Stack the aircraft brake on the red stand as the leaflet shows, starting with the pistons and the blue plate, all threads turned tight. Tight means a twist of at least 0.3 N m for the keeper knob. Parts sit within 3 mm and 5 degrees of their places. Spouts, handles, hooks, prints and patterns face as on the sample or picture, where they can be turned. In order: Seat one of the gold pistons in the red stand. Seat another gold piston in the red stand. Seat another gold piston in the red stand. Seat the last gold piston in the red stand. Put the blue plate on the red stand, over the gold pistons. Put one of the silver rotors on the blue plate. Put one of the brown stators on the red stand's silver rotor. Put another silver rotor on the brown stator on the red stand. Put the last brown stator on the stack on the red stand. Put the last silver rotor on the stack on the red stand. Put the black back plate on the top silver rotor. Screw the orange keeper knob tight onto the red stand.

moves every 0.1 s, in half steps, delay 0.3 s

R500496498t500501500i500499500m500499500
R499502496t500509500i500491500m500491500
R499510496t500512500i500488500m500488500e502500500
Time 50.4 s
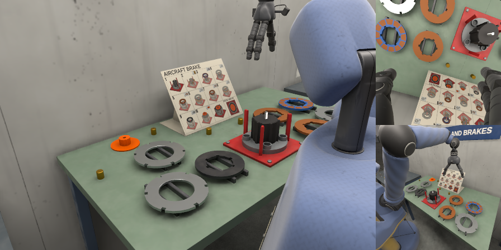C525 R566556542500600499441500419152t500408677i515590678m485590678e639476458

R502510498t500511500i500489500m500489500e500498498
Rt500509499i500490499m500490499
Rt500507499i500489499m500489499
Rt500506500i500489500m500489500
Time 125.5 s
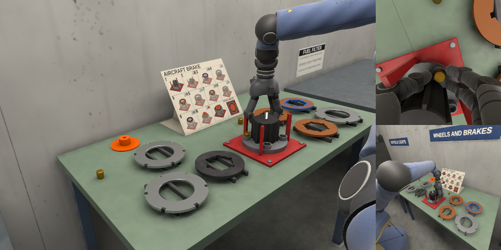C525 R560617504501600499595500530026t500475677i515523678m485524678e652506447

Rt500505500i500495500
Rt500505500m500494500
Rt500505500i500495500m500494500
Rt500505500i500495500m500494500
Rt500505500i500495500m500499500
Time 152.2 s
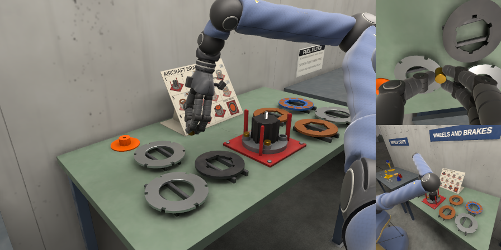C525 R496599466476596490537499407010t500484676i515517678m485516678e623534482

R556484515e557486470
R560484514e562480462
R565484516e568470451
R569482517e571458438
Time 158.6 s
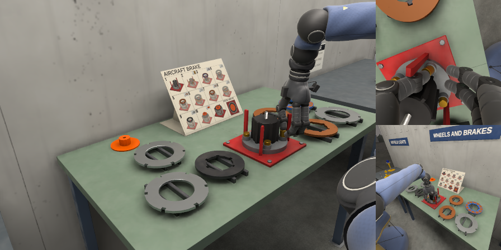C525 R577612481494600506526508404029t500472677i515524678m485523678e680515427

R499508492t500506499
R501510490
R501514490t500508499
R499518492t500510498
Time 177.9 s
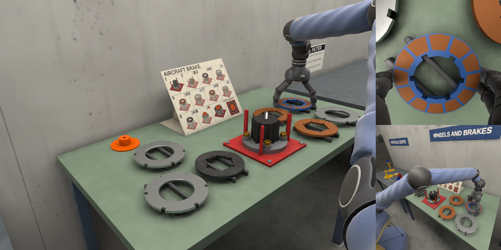C525 R614626579499600500401499513147t500412676i515581677m485581677e635518468

Ri500484502m500486502
Ri500483503m500483503
Ri500482503
R496498497
hold
Ri500481503m500482503
Rm500483503
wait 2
Rt500514503i500487503m500487503
Rt500527505i500477505m500478505
Rt500539505i500469505m500469505
Ri500471504m500471504
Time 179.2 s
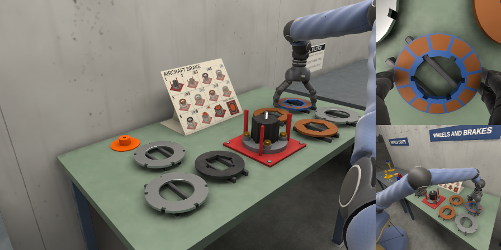C525 R615626579499600500401499513146t500414676i515583676m485583677e635518468

R497494496t500540505
R497490496m500473504
R497486496
R497482496
R497478496
R497474496
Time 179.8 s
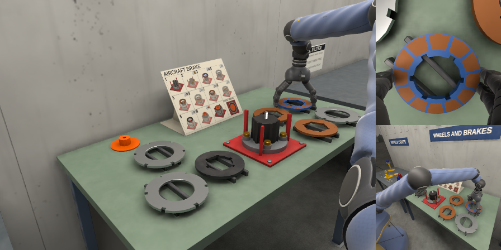C525 R614626579498600500401498513145t500413675i515581677m485581678e636518468

hold
hold
hold
hold
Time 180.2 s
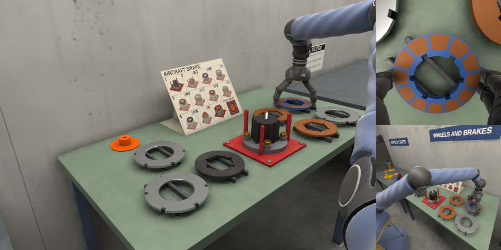C525 R614625579497600500401497513146t500413675i515581677m485581678e636518467

R497472496
R497460496
R499444494500498500500
R499436492500492500500
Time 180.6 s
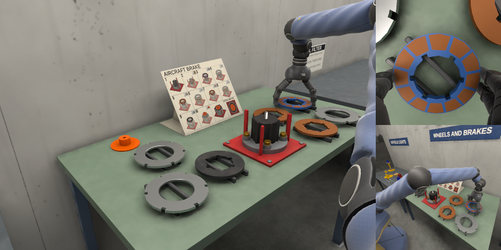C525 R614624579497600500401497513145t500413675i515581677m485581678e636518467

R494424487502490500500
R487426478502490500500
R481436462500488500500
R475450451498486500500
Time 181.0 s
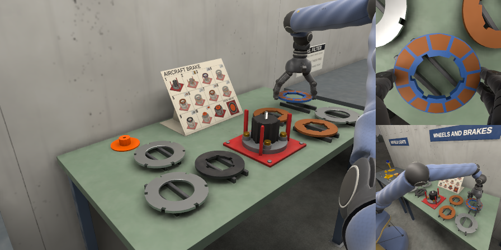C525 R613615578497600500401497510145t500414675i515581677m485582677e633513466

R468460440500486500500
R460466429500484500500
R453470417500482500500
R450474412498480500500e519474463
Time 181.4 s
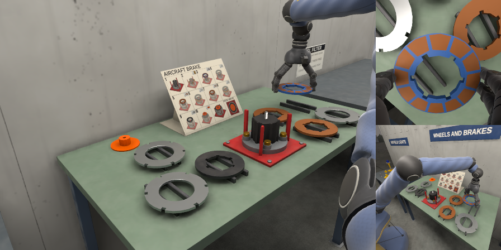C525 R609605571497600500400497501145t500414675i515581677m485582677e633505459

R448476408498478500500e517476463
R448476408498480500500e517478463
R448476408498480500500e518482465
R448474408498480502500e516482468
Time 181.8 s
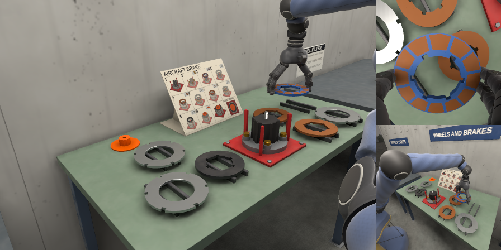C525 R598600552498600500401498486145t500414675i515581677m485582677e640498448

R448476408498480500500t500540505e514484470
R446476408498478500500e512486472
R446476408498478500500e511488474
R448476408498480502500e522506487
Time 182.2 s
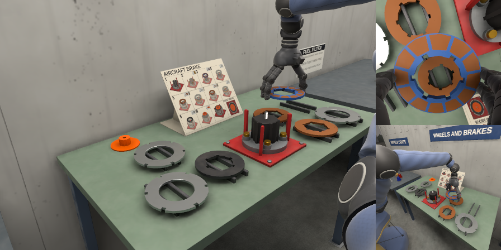C525 R586597533499600500404499471145t500414675i515581677m485582677e645492438

R447476406498480502500e530520500
R448476410498480502500e520514499
R448478414498480500500e507500495
R451482418496482501500e501496494
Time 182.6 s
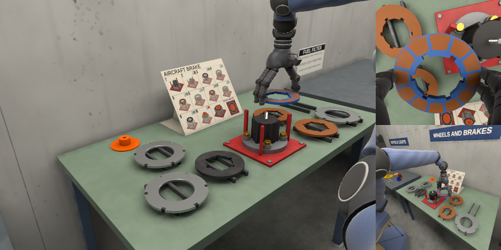C525 R574594513499600500410499456145t500414676i515582677m485582677e649490431

R459490431496484501500e500498498
R468498444498486502500e503504504
R476508459498490502500e505510509
R484516472498492502500e504514516
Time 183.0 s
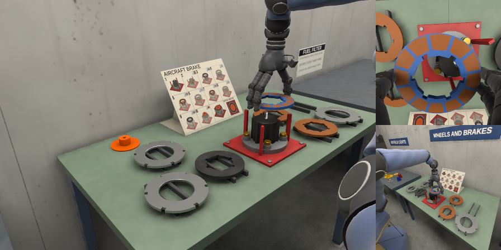C525 R564591496500600499417499444145t500414676i515582677m485582677e653491429

R492520485498494500500e503516520
R497520492e503516520
R499508496e502512512
Re501504504
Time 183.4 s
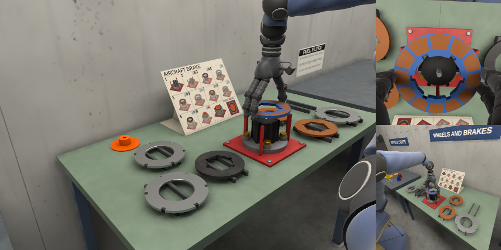C525 R559596488499600499422499438145t500414676i515582677m485582677e654492429

hold
hold
R502498498
R502504498
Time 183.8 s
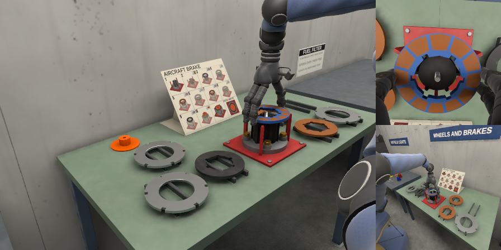C525 R559599488500600499422499437145t500414676i515582677m485582677e654494432

R502506498
R502506498
R502506498e503508508
R502506498e501508508
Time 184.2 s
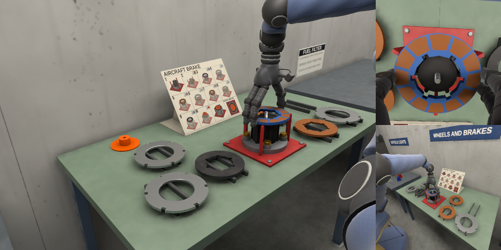C525 R559601488499600498422499437145t500414676i515582677m485582677e654495432

R502510498e503508510
R500514498e502512514
R500520498e502516518
R502526498e503518520
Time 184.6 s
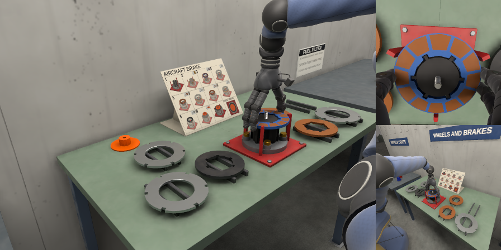C525 R559604488499600498422499437145t500414676i515582677m485582677e655497434

R501524496e502516518
R501518496e502514514
R500510498t500541505i500472504m500473504e501510510
R500504498e501508510
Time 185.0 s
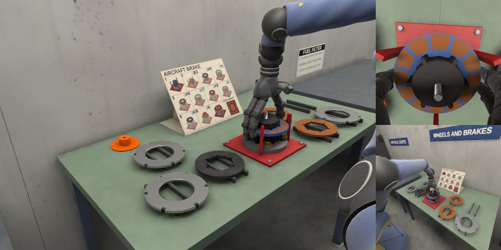C525 R559612488499600498422499437145t500414676i515582677m485582677e655500437

R502498498e501504506
Re500502502
hold
hold
